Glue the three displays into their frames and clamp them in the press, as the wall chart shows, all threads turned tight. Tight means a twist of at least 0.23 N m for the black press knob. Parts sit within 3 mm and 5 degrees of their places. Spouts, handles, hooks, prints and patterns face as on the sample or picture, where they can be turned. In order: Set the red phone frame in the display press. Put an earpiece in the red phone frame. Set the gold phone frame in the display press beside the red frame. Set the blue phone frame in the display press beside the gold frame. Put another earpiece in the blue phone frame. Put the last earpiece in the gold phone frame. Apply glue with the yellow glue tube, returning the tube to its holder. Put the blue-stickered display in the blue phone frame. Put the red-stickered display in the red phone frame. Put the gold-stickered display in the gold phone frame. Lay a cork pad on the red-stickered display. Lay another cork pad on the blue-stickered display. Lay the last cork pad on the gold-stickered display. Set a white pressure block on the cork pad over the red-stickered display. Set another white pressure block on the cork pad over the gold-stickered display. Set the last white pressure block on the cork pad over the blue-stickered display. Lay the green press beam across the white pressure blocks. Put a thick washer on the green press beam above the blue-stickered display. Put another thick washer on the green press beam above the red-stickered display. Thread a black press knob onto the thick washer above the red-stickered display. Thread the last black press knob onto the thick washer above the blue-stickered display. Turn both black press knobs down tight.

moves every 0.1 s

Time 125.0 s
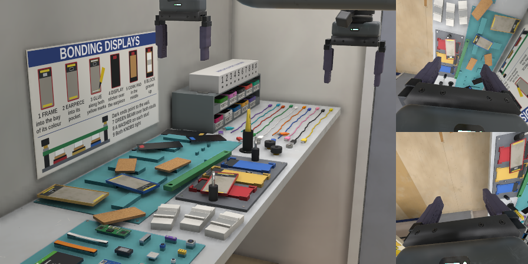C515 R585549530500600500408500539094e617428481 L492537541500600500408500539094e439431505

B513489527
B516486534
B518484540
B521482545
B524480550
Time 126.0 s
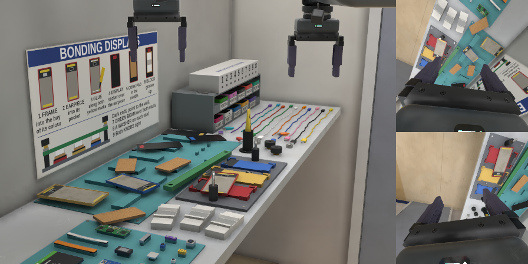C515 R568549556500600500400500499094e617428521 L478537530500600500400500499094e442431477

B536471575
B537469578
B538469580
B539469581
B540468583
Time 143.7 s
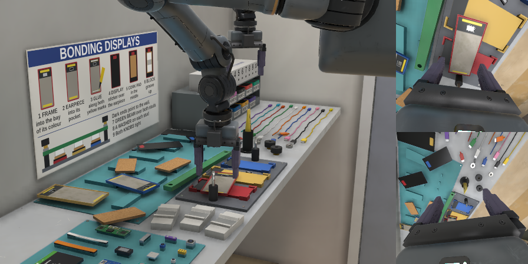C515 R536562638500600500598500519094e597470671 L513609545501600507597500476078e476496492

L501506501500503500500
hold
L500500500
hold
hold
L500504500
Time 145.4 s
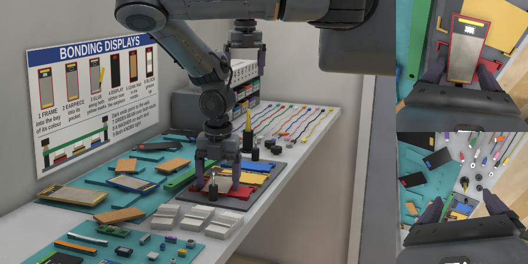C515 R536562638500600500598500519094e597469671 L513616546502600507596500474078e476504492

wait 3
L500501500500500500494
hold
hold
L500497500
L500491500
L500482500500499500500
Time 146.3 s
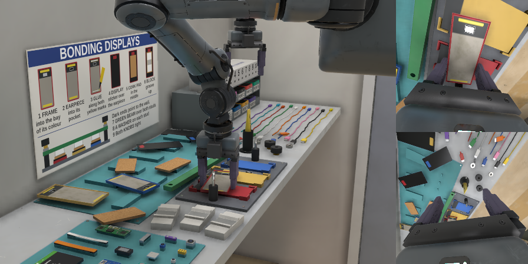C515 R536562638500600500598500518094e597469671 L513615546502600507596500473065e476503491

L500473499500497500500
L502464499499490500500
L504460498499480500500
L506468497499467500500e502480499
L508480496498457499500e502487505
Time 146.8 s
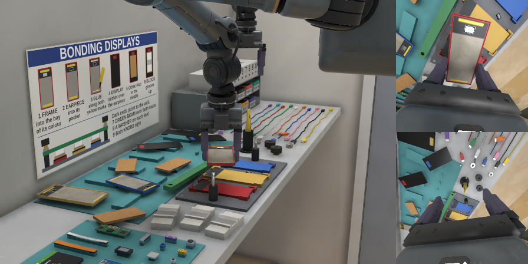C515 R536562638500600500598500518094e597470671 L515598545500600507600500497065e476492489

L509494497499453500500
L509506497500452500500
L510519496500453500500
L509528495500455501500
L506532497501466501500
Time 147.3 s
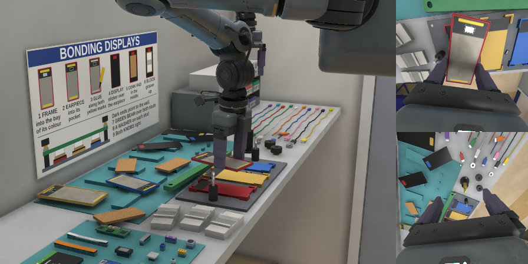C515 R536562638500600500598500519094e597469671 L520602542495600503559500581065e476499495

L503531498501479501500e501524508
L502523499500490500500
L501513500500497500500
L500506500
L500502500
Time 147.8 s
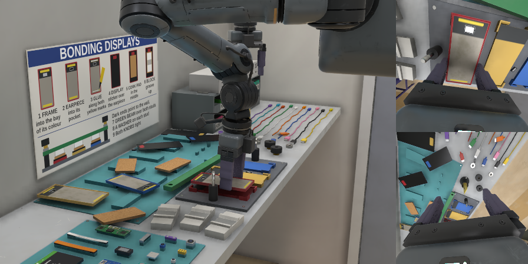C515 R536562638500600500598500519094e597470671 L521613542494600503541500591065e477508498

L500501500
hold
L500500500500499500500
hold
hold
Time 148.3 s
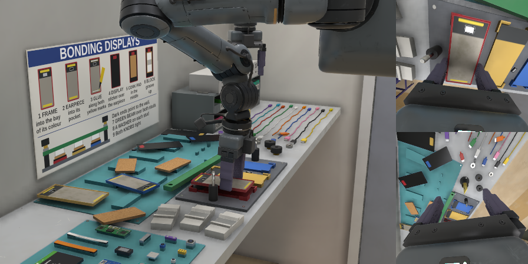C515 R536562638500600500598500518094e597470671 L521613542494600503541500591065e477508498

L500501500
L500502500501500499500
L500504500
L499505500
L500505501
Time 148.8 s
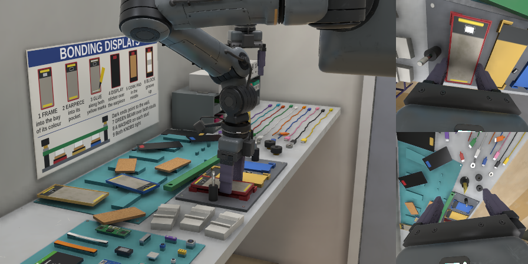C515 R536562638500600500598500518094e597470671 L521615542495600504541499591065e477510497

L500505500
L500504499
L499503500500500500510
L499502500500500500507
hold
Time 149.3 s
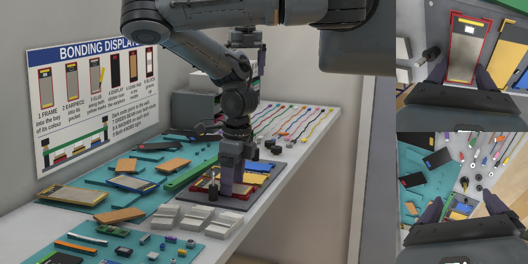C515 R536562638500600500598500518094e597470671 L521616542494600503541499591065e477511497

hold
hold
hold
hold
hold
L501495500
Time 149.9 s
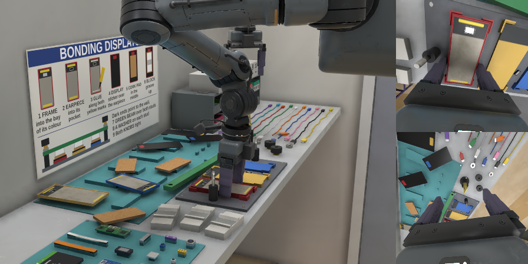C515 R536562638500600500598500519094e597470671 L521617542494600504541499591073e477511497

L501490501500498500500
L503485507500490499500
L506483515500481498460
L510485524501469498460
L513489531501459497460e508502528
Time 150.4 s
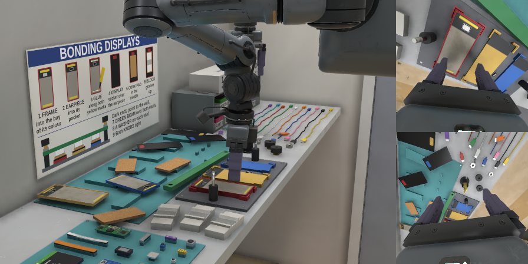C515 R536562638500600500598500519094e597470671 L524609550496600503504497600060e478508502

L515493535501454497460e511496536
L515497537500452497472e513494538
L516500537500451497500e515502535
L515504535500453498500e516503533
L514508530500459498500e515507527
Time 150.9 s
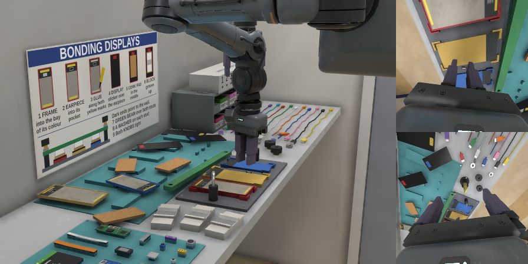C515 R536563638500600500598500518094e597470671 L532608568499600500429499571025e485508522

L510510525500466499500e512512519
L506511515500478499500
L503510507500490499500
L501505502500496500500
L500502501
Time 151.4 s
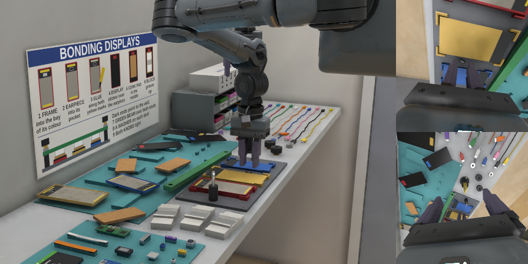C515 R536562638500600500598500519094e597470671 L535613576500600500409500541025e489513528

hold
L500500500
hold
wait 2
L500503500
L500507500500501500500
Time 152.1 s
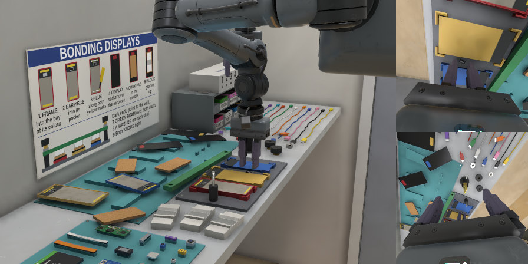C515 R536562638500600500598500518094e598470671 L535614576500600500409500541025e489514528

L500509500
L500510500501501500500
L500508499
L500505499
hold
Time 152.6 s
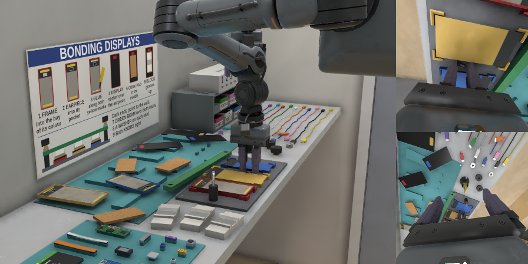C515 R536562638500600500598500518094e598470671 L535618576500600501409500542025e490517528

hold
L500500500500500500488
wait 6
L500500500500500500496
hold
hold
L500496500
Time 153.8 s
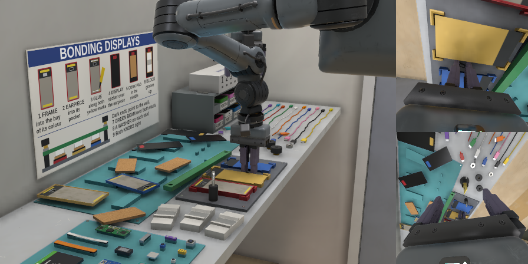C515 R536562638500600500598500518094e597470671 L535618576500600501409500542015e490517528

L499491500500501500500
L495486496500506500500
L489484490499513500500
L480484483499523500500
L473486477500532500500e484475474
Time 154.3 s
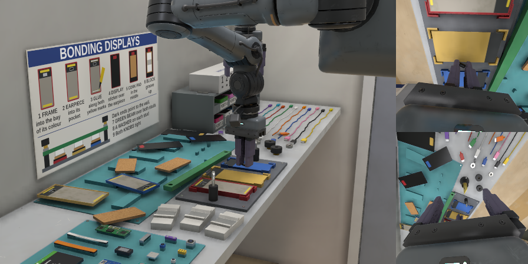C515 R536562638500600500598500518094e598470671 L532612573500600500417500555015e486510523

L467490471500538500500e483474467
L464494469500541500500e484478463
L465498469500542500500e487480464
L466501471500540500500
L471506476500534500500
